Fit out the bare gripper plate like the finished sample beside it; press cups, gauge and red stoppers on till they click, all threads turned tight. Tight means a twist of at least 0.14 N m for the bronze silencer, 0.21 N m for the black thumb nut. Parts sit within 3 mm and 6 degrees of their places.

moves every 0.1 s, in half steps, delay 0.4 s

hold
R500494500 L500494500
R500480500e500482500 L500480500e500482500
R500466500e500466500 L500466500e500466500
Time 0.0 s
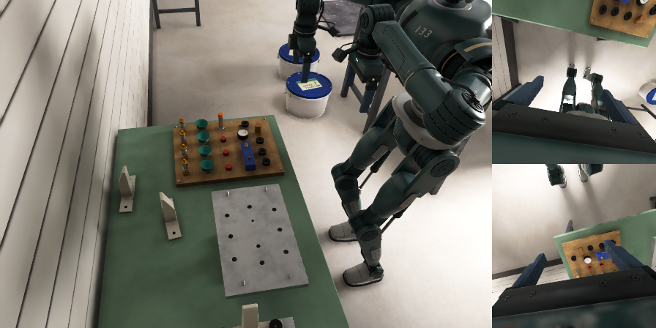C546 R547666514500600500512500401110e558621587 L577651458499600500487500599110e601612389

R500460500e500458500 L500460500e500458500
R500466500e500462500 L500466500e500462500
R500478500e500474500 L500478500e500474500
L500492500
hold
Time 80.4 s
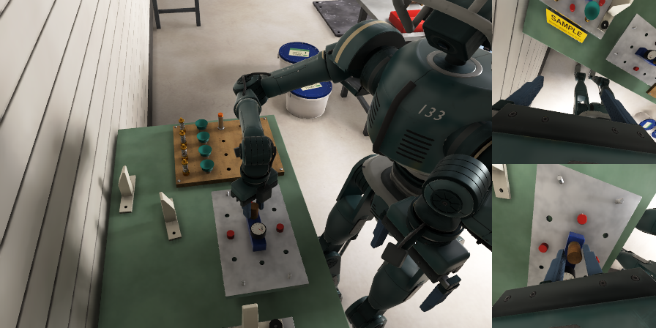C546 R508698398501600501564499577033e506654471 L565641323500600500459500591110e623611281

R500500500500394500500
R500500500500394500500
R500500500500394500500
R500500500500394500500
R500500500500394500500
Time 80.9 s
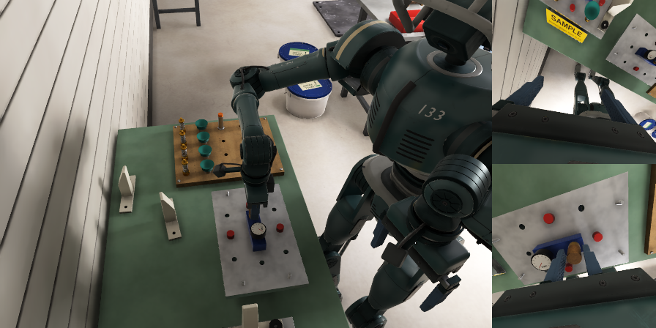C546 R508698398500600501469499595033e504649472 L565641323500600500459500591110e623611281

R500500500499396499500
R500500500500396497500
R500500500500394500500
R500500500500394500500
R501500501500396500500
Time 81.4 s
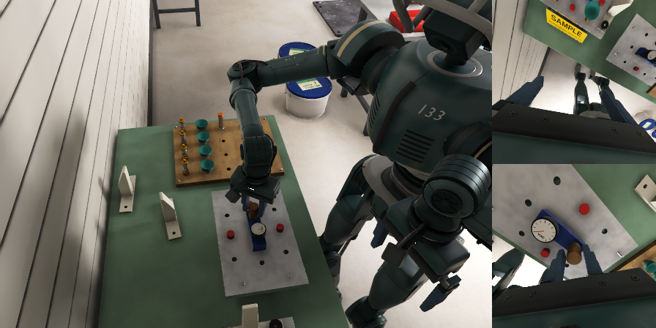C546 R508698398500600501406500533033e503645472 L565641323500600500459500591110e623611281

R500498500500396500500
R500500500500394500500
R500500500500394500500
R500500500500396500500
R500500500500396500500
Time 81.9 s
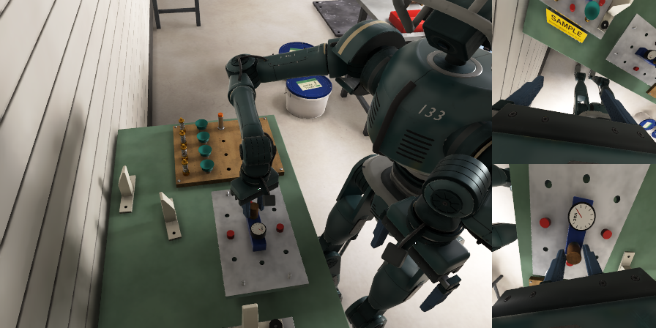C546 R508698398500600500422500438033e502641472 L565641323500600500459500591110e623611281

R500500500501396499500
R500500500501394499500
R500500500500418500500
R500502500500462500500
hold
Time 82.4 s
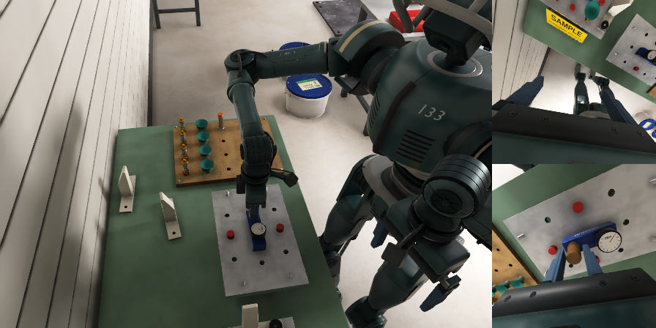C546 R508698398500600500512500401033e501637472 L565641323500600500459500591110e623611281

R500502500500500500500
R500500500500500500483
hold
hold
hold
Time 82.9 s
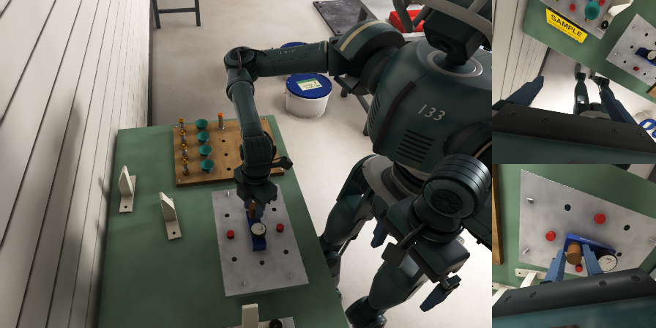C546 R508698398500600501564500423033e500636472 L565641323500600500459500591110e623611281

R500500500500508500500
R500500500500546500500e500498500
R500500500500584500490
R500500500500600500500
R500500500500604500500
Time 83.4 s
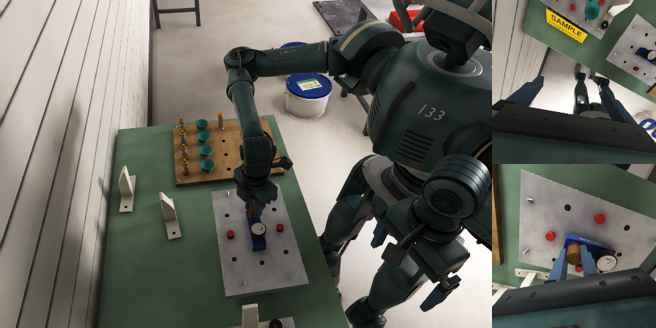C546 R508698398500600501564500423024e500636472 L565641323500600500459500591110e623611281

R500500500500606500500
R500500500500606500500
R500500500500606500500
R500498500500606500500
R500498500501604501500
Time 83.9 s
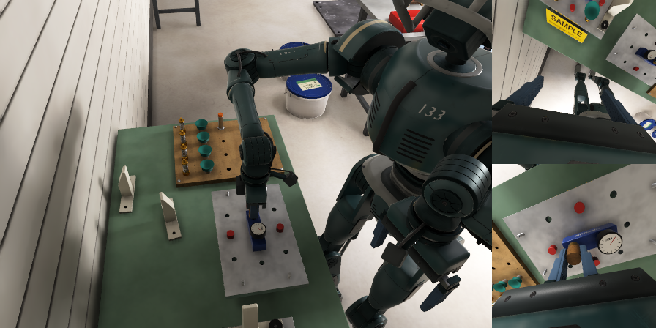C546 R509698398501600501495501400024e501638472 L565641323500600500459500591110e623611281

R499498499501606501500
R499500499500606500500
R500500500499606501500
R500500500501606501500
R500498500500606500500
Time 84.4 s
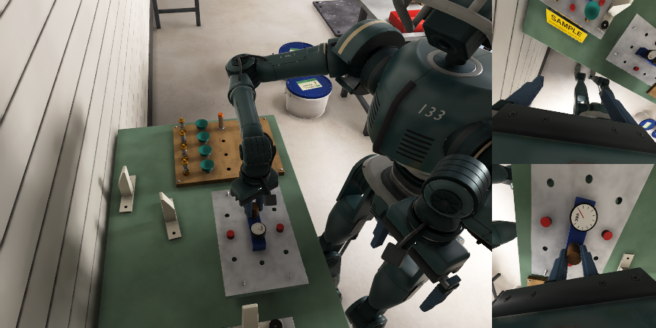C546 R509698398500600501408501460024e502642472 L565641323500600500459500591110e623611281

R500498500500606500500e503510500
R500498500500606500500
R500498500500606500500
R500498500500606500500
R500498500500606500500
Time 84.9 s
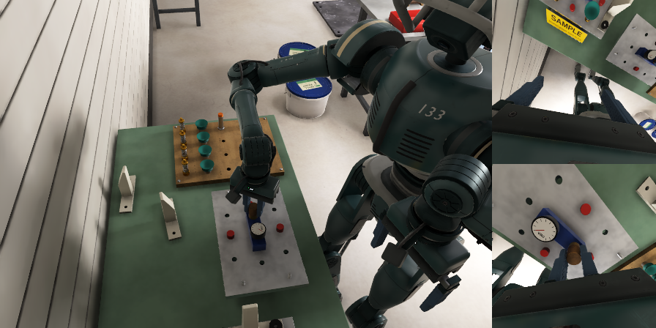C546 R509698398501600500418500557024e504647472 L565641323500600500459500591110e623611281

R499498499501606501500
R500498497500606500500
R499498499500608500500
R501498499500608500500
R501500499499600501500
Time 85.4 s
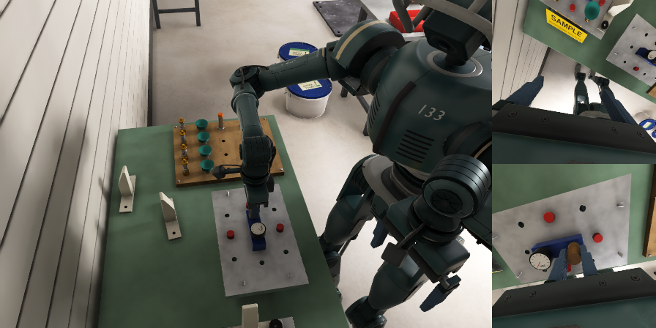C546 R509699398501600501505499600024e505652472 L565641323500600500459500591110e623611281

R501500499499562501500
hold
hold
R499500499500502500500
hold
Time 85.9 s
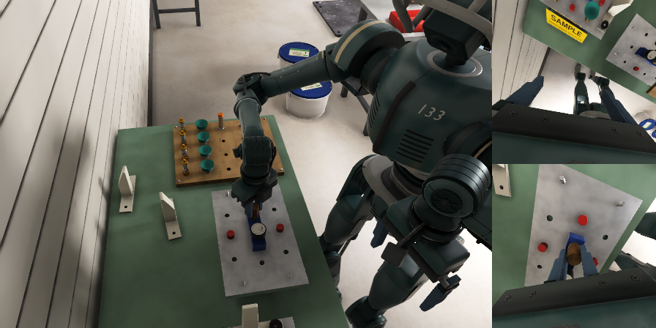C546 R509698398500600501583499555025e508657471 L565641323500600500459500591110e623611281

hold
R499500499500502500511
hold
hold
hold
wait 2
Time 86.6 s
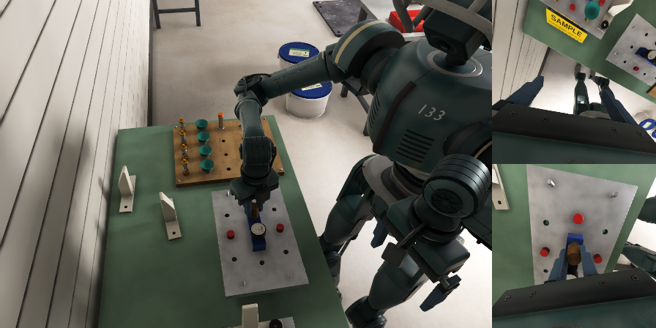C546 R509698398501600501586499552025e508657471 L565641323500600500459500591110e623611281

hold
hold
R501502501
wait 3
R500472500
R499442501e486470495
